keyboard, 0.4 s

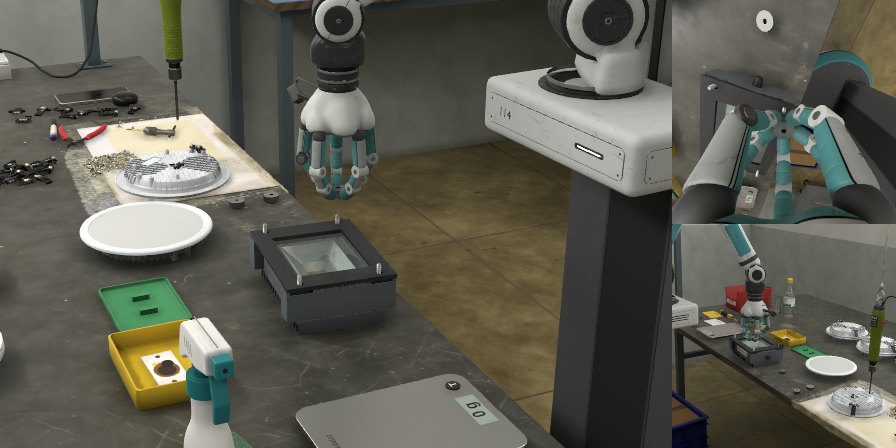R 2 587 1516, 0 100 0, 96 0 -27, 21, tips 0 -18 146, 17 -6 146, 11 15 146, -11 15 146, -17 -6 146. Camera 716, 0 39 92, 100 0 0

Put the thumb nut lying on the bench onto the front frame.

> a1 f8 w1 x15
